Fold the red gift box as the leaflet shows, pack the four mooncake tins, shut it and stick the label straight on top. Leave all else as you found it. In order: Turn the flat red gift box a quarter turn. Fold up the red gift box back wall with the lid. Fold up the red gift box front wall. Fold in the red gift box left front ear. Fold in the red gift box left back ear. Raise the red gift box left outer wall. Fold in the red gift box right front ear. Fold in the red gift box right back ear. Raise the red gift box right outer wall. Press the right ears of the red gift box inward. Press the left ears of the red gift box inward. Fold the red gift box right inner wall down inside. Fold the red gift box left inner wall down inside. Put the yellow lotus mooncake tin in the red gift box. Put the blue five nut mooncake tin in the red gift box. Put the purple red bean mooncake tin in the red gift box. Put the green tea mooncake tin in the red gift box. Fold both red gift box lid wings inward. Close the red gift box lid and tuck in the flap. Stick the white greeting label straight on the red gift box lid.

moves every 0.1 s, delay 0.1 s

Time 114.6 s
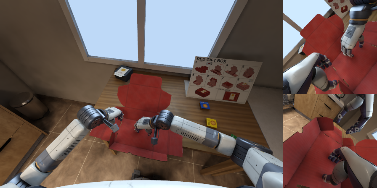C550 R505677320504600499407504535051t515513625i521580625m504580625r488580622l473583609e599620277 L468654324498600494452494412051t515486624i521421626m504420625r488420622l473418609e402628249 E500550

Ri501499501
hold
hold
L501501501
Rm499500500
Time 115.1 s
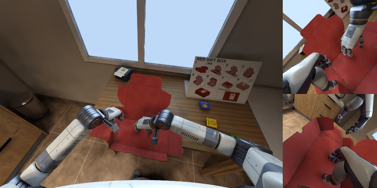C550 R505677320504600499407504535051t515513625i521580626m504580625r488580622l473583609e599620277 L468654324498600494452494412051t515486624i521421626m504420625r488420622l473418609e402628249 E500550

hold
hold
L486504518505497495500
L472508536509494490500
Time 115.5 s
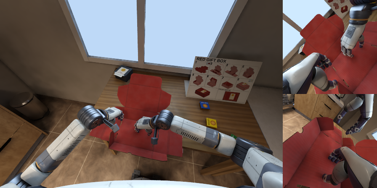C550 R505677320504600499407504535051t515513625i521580626m503580625r488580622l473583609e599620277 L468655325499600495452495412051t515486624i521421626m504420625r488420622l473418609e402628249 E500550

Ri501498500 L462511548512492488500
L461511550513492487500
Rm501500500 L462511549514493487500
Rm501501500 L464513547513493487500
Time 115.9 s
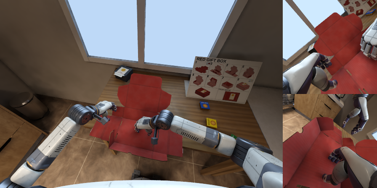C550 R505677320504600499407504535051t515513625i521580625m504579625r488580622l473583609e599620277 L454659345516598513463518409051t515486624i521421626m504420625r488420622l473418609e397625245 E500550

L469522540511494489500
L477533530508495492500
L491541516505497496500
L504541505
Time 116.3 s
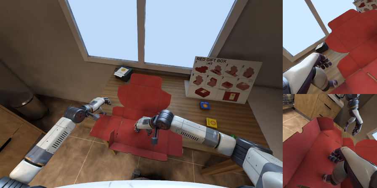C550 R505677320504600499407504535051t515513625i521580625m504580625r488580622l473583609e599620277 L445667357526593524471532410051t515486624i521421626m504420625r488420622l473418609e396625246 E500550

L519526496
L527508490
L523495482
L512484477
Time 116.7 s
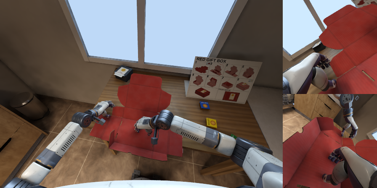C550 R505677321504600499407504536052t515513625i521580625m504580625r488580622l473583609e599620277 L452675355526593526472533410048t513484624i521420626m504420625r488420622l473418609e402628246 E500550

Rm499501500 L506476473
L510476472499500500500
L519480475496500501500
L526484480492500502500
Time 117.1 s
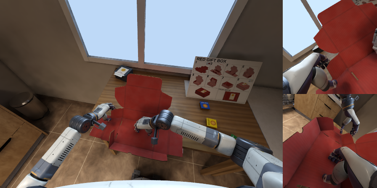C550 R505677320504600499407504535052t515513625i521580625m504580625r488580622l473583609e599620277 L455667345526593525472532409051t515486624i521420626m504420625r488420622l473418609e403630237 E500550

L533489486488500504500e526513506
L536494490487500504500e530514516
L538501496487500504500
L537508500489501503500i501501499
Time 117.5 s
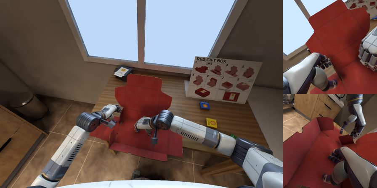C550 R505677320504600499407504535052t515513625i521580625m504580625r488580622l473583609e599620277 L467663339522597511472518406051t515486624i520420626m504420625r488420622l473418609e411634237 E500550

Ri501498501m501500501 L533514505493501502500
L528519508
L521521509i501499500
Ri501498500 L514518508
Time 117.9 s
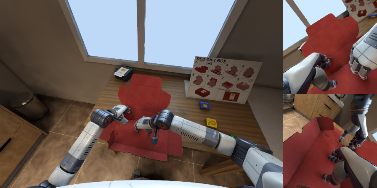C550 R505677320504600499407504535052t515513625i521580626m504580626r488580622l473583609e599620277 L480669341519598503471509405050t515486624i521422625m504420625r488420622l473418609e423638245 E500550

L500500502i501498501
Rm500499500 L487481496i500499501
L478469491i499499501
L476467489i499500500
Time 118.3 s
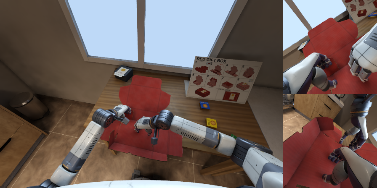C550 R505677320504600499407504535051t515513625i521580626m504580625r488580622l473583609e599620277 L477665340519598504471509405051t515486624i522420626m504420625r488420622l473418609e421637245 E500550

L477466489
L479468490
Ri500498500 L486479494
hold
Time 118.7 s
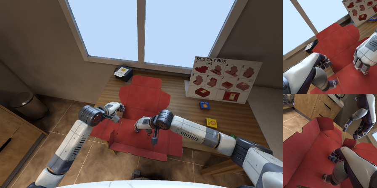C550 R505677320504600499407504535051t515513625i521580626m504580625r488580622l473583609e599620277 L470654336519598504471509405051t515486624i521420625m504420625r488420622l473418609e415635243 E500550

L499499500
hold
hold
hold
